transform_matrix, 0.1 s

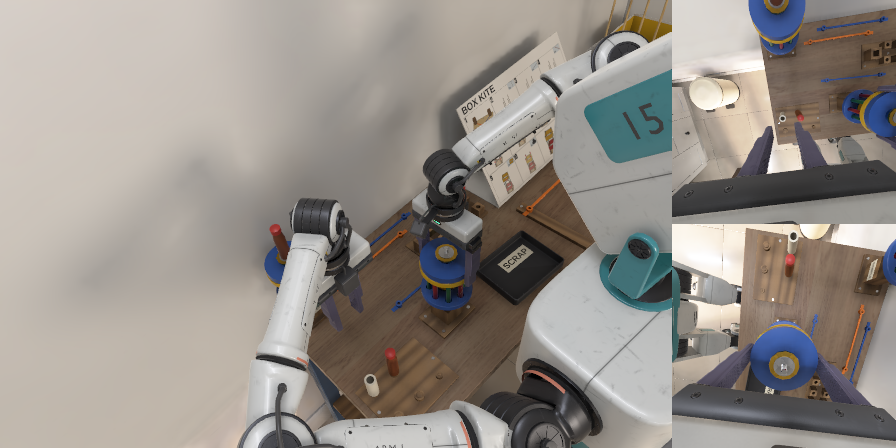R 390 35 948, 0 0 -100, 100 8 0, 109. L 389 281 1032, 0 0 -100, 9 -100 0, 40. Base. Camera -44 459 1806, 60 -28 -75, -59 -79 -17
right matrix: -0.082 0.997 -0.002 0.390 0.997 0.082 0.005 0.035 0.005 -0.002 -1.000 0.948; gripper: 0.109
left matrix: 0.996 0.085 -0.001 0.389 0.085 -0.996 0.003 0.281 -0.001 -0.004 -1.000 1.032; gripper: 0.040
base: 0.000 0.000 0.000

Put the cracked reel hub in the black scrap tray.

right matrix: -0.083 0.997 -0.002 0.390 0.997 0.083 0.005 0.035 0.006 -0.002 -1.000 0.959; gripper: 0.099
